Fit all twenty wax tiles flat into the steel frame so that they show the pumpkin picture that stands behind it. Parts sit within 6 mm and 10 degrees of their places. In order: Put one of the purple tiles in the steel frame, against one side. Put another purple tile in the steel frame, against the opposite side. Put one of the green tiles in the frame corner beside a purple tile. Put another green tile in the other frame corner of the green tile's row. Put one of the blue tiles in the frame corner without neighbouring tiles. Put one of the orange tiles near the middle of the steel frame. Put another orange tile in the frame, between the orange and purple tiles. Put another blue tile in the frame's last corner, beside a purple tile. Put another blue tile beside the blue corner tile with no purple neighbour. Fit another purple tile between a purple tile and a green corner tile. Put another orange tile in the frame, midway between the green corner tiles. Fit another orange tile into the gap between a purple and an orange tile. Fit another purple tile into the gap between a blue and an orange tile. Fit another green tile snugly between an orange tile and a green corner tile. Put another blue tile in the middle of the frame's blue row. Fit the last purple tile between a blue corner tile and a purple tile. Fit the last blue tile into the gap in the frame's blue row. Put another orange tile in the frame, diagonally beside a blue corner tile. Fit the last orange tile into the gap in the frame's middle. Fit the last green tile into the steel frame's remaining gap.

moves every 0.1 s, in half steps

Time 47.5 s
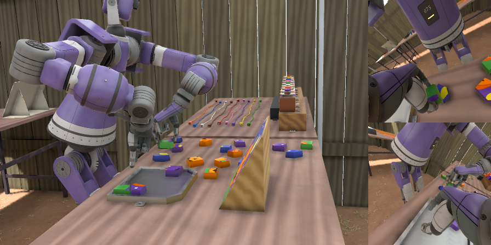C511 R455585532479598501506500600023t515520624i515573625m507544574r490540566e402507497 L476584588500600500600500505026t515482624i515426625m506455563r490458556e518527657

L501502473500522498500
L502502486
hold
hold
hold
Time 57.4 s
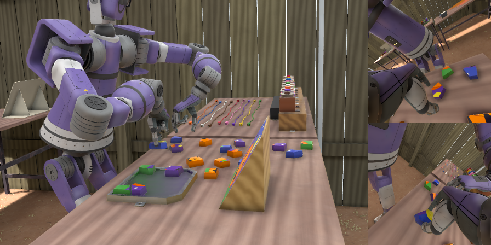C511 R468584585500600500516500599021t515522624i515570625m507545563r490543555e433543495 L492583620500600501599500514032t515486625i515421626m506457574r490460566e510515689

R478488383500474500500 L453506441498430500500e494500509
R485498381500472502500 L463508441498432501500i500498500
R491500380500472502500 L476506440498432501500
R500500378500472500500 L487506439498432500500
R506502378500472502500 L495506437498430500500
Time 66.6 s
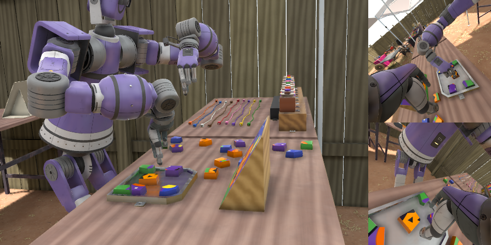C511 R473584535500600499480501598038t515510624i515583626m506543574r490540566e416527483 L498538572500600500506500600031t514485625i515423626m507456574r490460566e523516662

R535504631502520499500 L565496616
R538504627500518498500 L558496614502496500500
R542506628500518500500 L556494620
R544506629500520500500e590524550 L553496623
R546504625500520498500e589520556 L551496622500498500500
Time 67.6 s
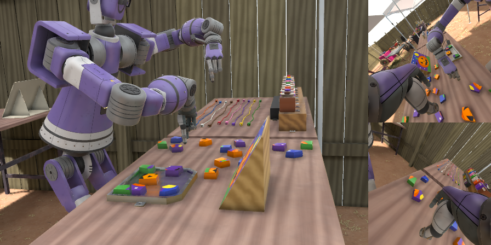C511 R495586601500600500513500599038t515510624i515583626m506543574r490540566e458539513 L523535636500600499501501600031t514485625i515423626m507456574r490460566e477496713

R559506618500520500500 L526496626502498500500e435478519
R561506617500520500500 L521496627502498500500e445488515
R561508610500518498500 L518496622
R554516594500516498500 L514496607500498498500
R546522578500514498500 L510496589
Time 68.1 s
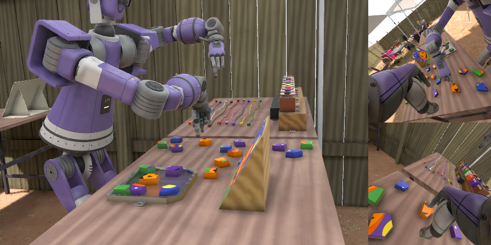C511 R508587628499600500528500596038t515510624i515583626m506543574r490540566e470541541 L528534664500600499499501600031t514485625i515423626m507456574r490460566e463492717

R534528552499510498500 L506498567502498500500
R522532528 L504498549
R512526511 L502498532
R503514503500502498500
L500500502
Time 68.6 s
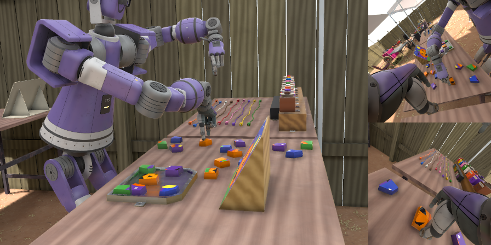C511 R514594638500600500534500594038t515510624i515583626m506543574r490540566e471542551 L529534679500600499498501600031t514485625i515423626m507456574r490460566e461492717

hold
hold
R496506501
R491510504
R491518504
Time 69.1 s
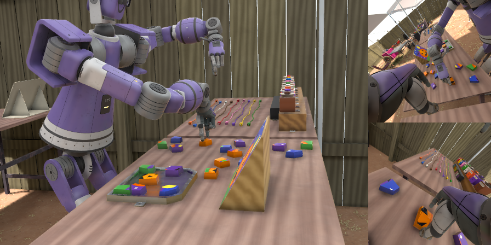C511 R513595639500600500534500594038t515510624i515583626m506543574r490540566e470543551 L529534679500600500498500600031t514485625i515423626m507456574r490460566e461492717

R496520501
R500518500
R500510498t500504500i500498500
R500506500t500510500i500492500
Rt500513500i500489500
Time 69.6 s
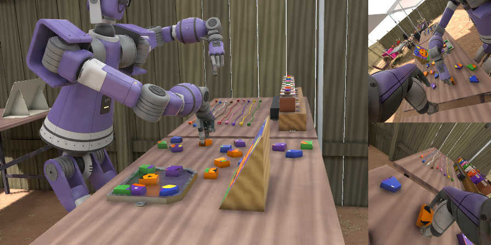C511 R513599638500600500534500594030t515516624i515578626m506543574r490540566e469545551 L529534679500600500498500600031t514485625i515423626m507456574r490460566e461492717

Rt500511500i500488500
Rt501500500i501497500
Rt501504499i501493499m500500499r500500498
Rt501509498i502489498m500500497r500500497
Rt501512498
Rt501514498i501488498m500500497r500500497
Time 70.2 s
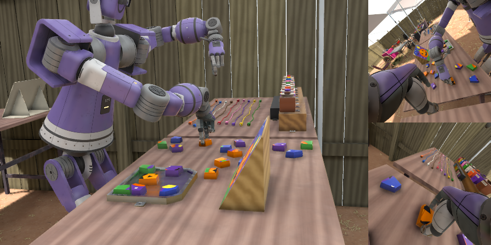C511 R513599639500600500534500594028t515516624i516576626m507543571r490540564e469545551 L529534679500600500498500600031t514485625i515423626m507456574r490460566e461492717

R500496500m500500497r500500497 L500502498
R500480500m500500497 L507506487500498500500
R501458496m500500497r500501497 L515514475500496500500
R509436482500504500500 L525522459500494500500
R517428457500510500500m500500497r500501497 L532530446500490500500
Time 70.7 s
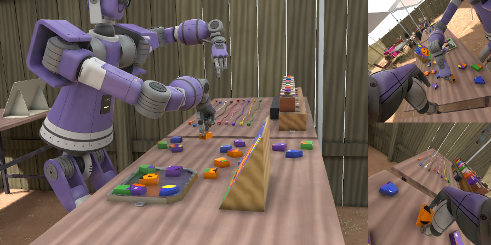C511 R514589636501600500536500593028t515517624i515576626m507543567r490541559e471542549 L533537672500600500495500600031t514485625i515423626m507456574r490460566e464493716

R528444423500520500500e505470433 L542536434500488500500
R534464391500526500500m500500497r500501497e498460409 L547542421500486500500
R536484373500532502500e486466400 L550546416500486500500
R531494372500534502500e473482404 L550546416500486498500
R521500369500536500500m500501499r500501500e460496407 L548548415500486498500
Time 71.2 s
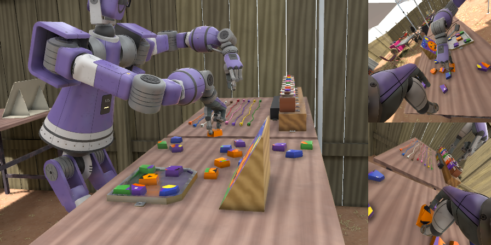C511 R522582607500600500559500581028t515517624i515576626m507543564r490543556e469535527 L545549652499600500483500598031t514485625i515423626m507456574r490460566e479497713

R513498369500536500500 L548544415499486498500
R503498369500536500500e439510416 L550544416499486498500
R492502370500538502500 L550546418500484498500
R479502371500538502500 L550546418500484500500
R469500372500540500500 L550546418500486500500
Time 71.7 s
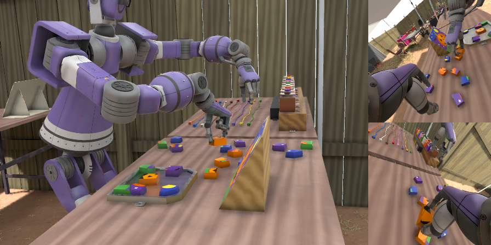C511 R520582573500600500582500557028t515517624i515576626m507544563r490543556e453536506 L558560631499600500470500595031t514485625i515423626m507456574r490460566e496507703

R454500375500542500500 L552546416500486498500
R443500384500540500500 L550546416500484498500
R433502392500538502500e399490441 L550546418500484498500
R422502393500540502500e390484445 L552548416500484498500
R412500401500538500500e384482454 L552546416500486498500
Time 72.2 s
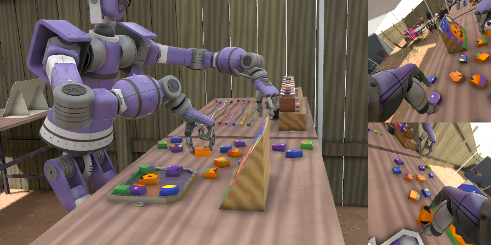C511 R504582544500600501597500523028t515517624i515576626m507544563r490543556e427535488 L572573609499600500458500591031t514485625i515423626m507456574r490460566e511519686

R403502411500536500500e379478463 L550546418500486498500e543530420
R397500420500536502500 L549546420500486498500e538526417
R393500425500534502500 L548546424500486498500e532524413
R393506434500532502500 L544548431500486498500
R399510443500528502500 L540544440500488498500
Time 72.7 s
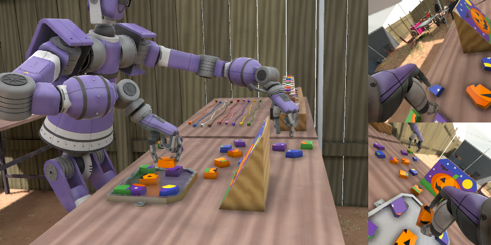C511 R477583524500600500600500493028t515517624i515576626m507544563r490543556e394526481 L584585589499600500447500585031t514485625i515423626m507456574r490460566e521526664

R412516457500524502500 L530542454500492498500
R428522467500518500500 L523540467500494498500
R455528480500510500500 L515534481
R476530490500506502500 L509526490500498498500
R493520496 L505514497
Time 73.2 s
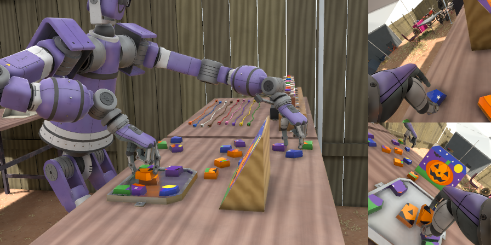C511 R464589517500600500598500481028t515517624i515576626m507544563r490543556e378519483 L588593582500600500444500583031t514485625i515423626m507456574r490460566e522531652

L502506500
hold
hold
hold
R500506500 L497506497500498500500
R500514500 L493512494
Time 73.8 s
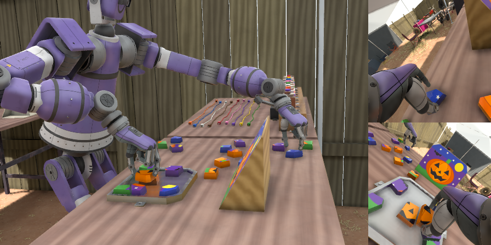C511 R464590518500600500598501481028t515517624i515576626m507544563r490543556e378519483 L588594582500600500443500582031t514485625i515423626m507456574r490460566e522532652

R498518500 L495518497
R499520498 L498518500
R500520500 L500514500
R501518502 L500508498t500497500i500504500
R502514500t500513498m500501500 L500506498t500491500i500510500
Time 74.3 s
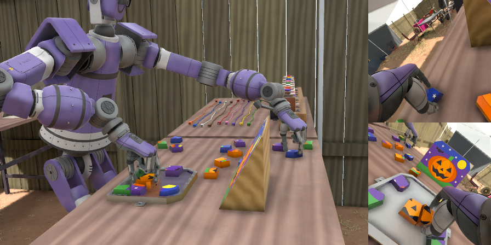C511 R464595518499600500598501481028t515517624i515576626m507544563r490543556e379522483 L587598582500600500443500582028t515483625i515425626m507456574r490460566e521533651

R500510498t500510499i501491499 Lt500488500i500514500
R498506500t500503500i500497500m500499500 Lt501488500i501514500
R500504502t500499500i500501500m500499500 Lt500497500i500504499
R500502500i500501500 Lt501496498i501507497
Rt500498500i500502500 L500502502t501491497i502511496m500500497r500500497
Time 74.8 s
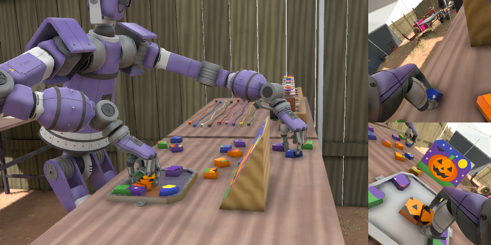C511 R464596517500600500598501481031t514515624i515578626m507544563r490543556e379523484 L587598582500600500443500582019t515478625i515433625m507456574r490460566e521534651

Rt500498500i500502500 Lt501487497i502513497
Rt500497500i500502500 Li502511497m500500497r500500497
R500498500t500499500i500502500m500500504r500499503 L500496500m500500497r500500497
R500492500m500500506r500498506 L500480500m500500497
R500484500m500499507r500497507 L499458498500498500500m500500497r500500497
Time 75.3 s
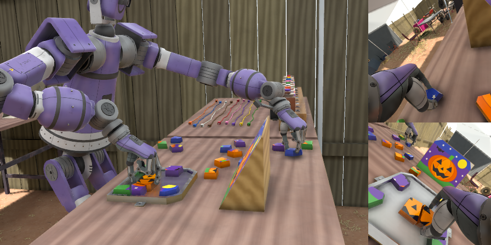C511 R464595517500600500598500481034t514513624i515580626m507544568r490542560e379522484 L587595582500600500443500582018t515477624i516434625m507456569r490460561e521533651

R500474500m500500506r500498506 L487438493500486500500
R499470498m500500505 L472432489500472500500m500500497r500499497
R495466488r500500502 L451448481500454502500
R492466475 L435468473500438502500
R486470459 L426484467500430502500t502488497m500500497r500499498
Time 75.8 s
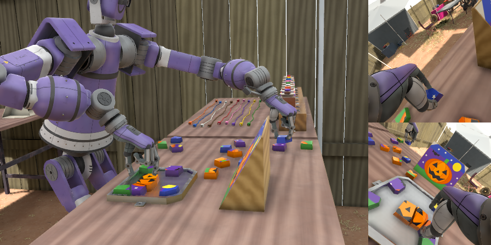C511 R463587514500600500598500481034t514513624i515580626m507544574r490540565e376517483 L576583577500600500418500557018t515477624i516434625m507456565r490459557e522528658

R482476448m500500501 L422492466500428500500
R480482441 L420496465500430500500
R478486439r500500501 L415498462500428500500
R477490436 L409500460500430500500
R477492436 L402502456502430500500e492530403
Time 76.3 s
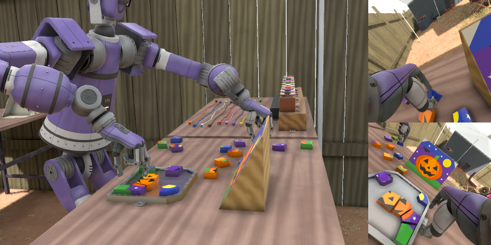C511 R457583498499600500598501481034t514513624i515580626m507544574r490540566e367506486 L554582568501600499400500497015t516475624i516435625m507456563r490458556e521535646

R477492436 L392502454502430500500e483530390
R478492439 L387502450501432502500e480514383
R479494443 L383502449501440504500e494460385
R483496452 L392500454501448502500e503416389
R485494455 L397500457504454501500e493410391
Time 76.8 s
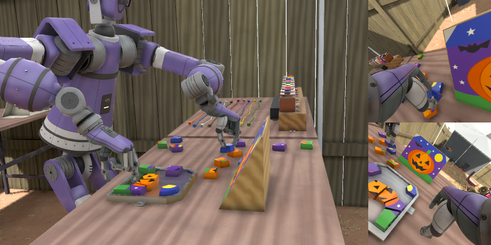C511 R452581484500600500598501481034t514513624i515580626m507544574r490540566e362499489 L527582555501600499415500447014t516475624i516435625m507456563r490458556e520530618

R486494457 L388502455503458503500e473432388
R486494459 L382502451501464502500e457452392
R487496464 L384504452501472502500e448474406
R489496468 L401510460501480502500e449492425
R492498475499500498500 L420520467501488502500e453508443
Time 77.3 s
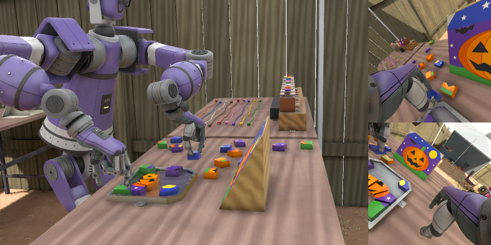C511 R449580475500600500598500481034t514513624i515580626m507544574r490540566e361497490 L500584544501600500431501427014t516475624i516435625m507456563r490458556e510520593

R492498482 L448526478500494502500e465520466
R494498484 L468528488
R497498489 L487524495
hold
hold
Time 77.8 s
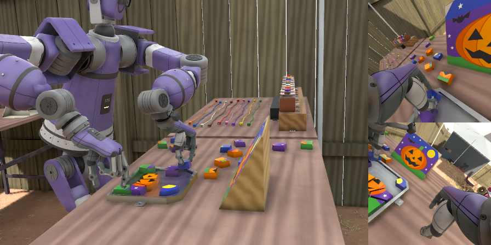C511 R448580472501600500598499481034t514513624i515580626m507544574r490540566e361496490 L494589541500600500432500426014t516475624i516435625m507456563r490458556e504524588

hold
L502500499503498505500
L503500497506498508500
L503502495510500511500
L504504493510500511500
